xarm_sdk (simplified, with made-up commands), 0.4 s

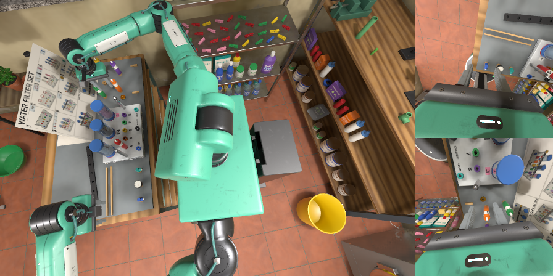R 510 -439 1098, -1 0 -100, 98 20 -1, 42. L 465 118 1130, 0 0 -100, 11 -99 0, 50. Base. Camera 73 113 1836, -2 -31 -95, -99 10 -1
right.set_servo_cartesian([509.7, -438.6, 1098.1, -179.7, -0.1, 101.7])
right.set_gripper_position(322)
left.set_servo_cartesian([465.1, 117.9, 1129.7, -180.0, 0.2, 6.1])
left.set_gripper_position(385)
base.move(0.0, 0.0, 0.0)

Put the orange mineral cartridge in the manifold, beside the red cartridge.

right.set_servo_cartesian([522.0, -519.0, 1068.2, -179.9, 0.2, 102.1])
left.set_servo_cartesian([465.1, 117.8, 1129.8, -180.0, 0.2, 6.1])
